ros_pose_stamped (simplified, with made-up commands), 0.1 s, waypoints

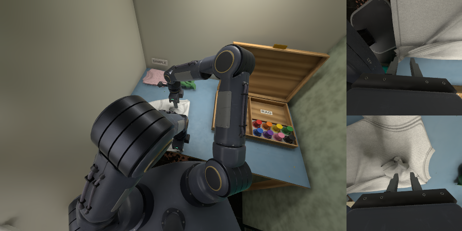R 521 -172 58, -6 -10 -99, 87 -50 0, 32. L 260 -121 51, -6 -10 -99, 86 -50 0, 32. Base. Head -15 57. Camera 40 -19 705, 52 -14 -84, -26 -97 0
right_pose: {position: {x: 0.5212, y: -0.1719, z: 0.0584}, orientation: {x: 0.865, y: 0.499, z: -0.052, w: 0.030}}
right_gripper: {position: 0.0316}
left_pose: {position: {x: 0.2600, y: -0.1208, z: 0.0507}, orientation: {x: 0.865, y: 0.498, z: -0.052, w: 0.027}}
left_gripper: {position: 0.0320}
base: {forward: 0.0000, left: 0.0000, turn_left: 0.000}
head: {pan: -0.261, tilt: 0.995}

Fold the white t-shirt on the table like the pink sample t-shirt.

right_pose: {position: {x: 0.5193, y: -0.1714, z: 0.0504}, orientation: {x: 0.866, y: 0.500, z: -0.009, w: 0.005}}
right_gripper: {position: 0.0236}
left_pose: {position: {x: 0.2600, y: -0.1208, z: 0.0407}, orientation: {x: 0.867, y: 0.498, z: -0.012, w: 0.005}}
base: {forward: 0.0000, left: 0.0001, turn_left: 0.001}
head: {pan: -0.259, tilt: 0.995}
